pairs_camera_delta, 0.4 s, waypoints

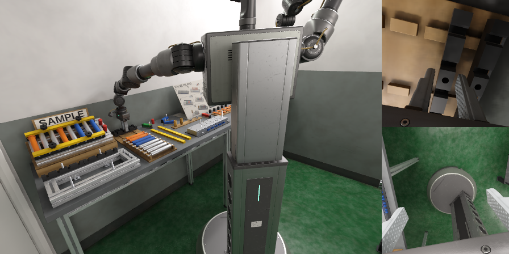R 503 -359 1065, 7 92 38, 81 17 -56, 110. L -458 14 1334, 7 92 37, -68 -23 69, 30. Base. Camera 525, -7 -92 -38

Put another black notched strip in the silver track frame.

R: position x=+0 y=+0 z=-1 | L: position x=+0 y=+8 z=+3 rotation rx=+0.1 ry=+0.0 rz=+0.2 grip=-15
